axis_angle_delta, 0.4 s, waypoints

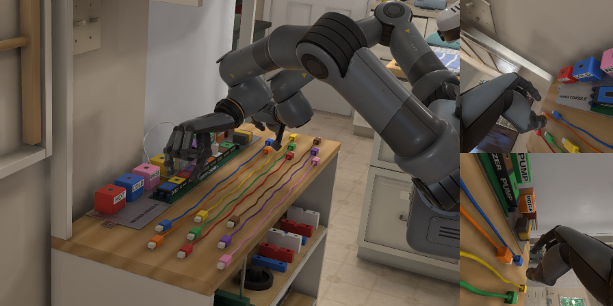R 510 -357 49, -7 -77 -64, 92 -29 24, 18, tips 17 23 124, 26 70 125, 6 44 75, -13 40 67. L 568 165 102, 1 49 -87, -67 -64 -37, 18, tips 17 -22 123, 26 -71 125, 6 -44 75, -13 -40 66. Base. Camera 162 1356 607, 24 -91 -34, -95 -29 8

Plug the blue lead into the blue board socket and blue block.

right position: 0.0 0.0 0.0; thumb: 0.0 0.0 0.0; index: 0.1 0.0 0.0; middle: 0.0 0.0 -0.1; ring: 0.0 0.0 0.0
left position: 0.3 3.9 -2.3; rotation: 0.53 0.47 -0.70 26.5; gripper: 1.8; thumb: 0.0 -0.1 0.0; index: 0.0 0.0 0.0; middle: 0.0 0.0 0.0; ring: 0.0 0.0 0.0
base: 0.0 0.0 0.0
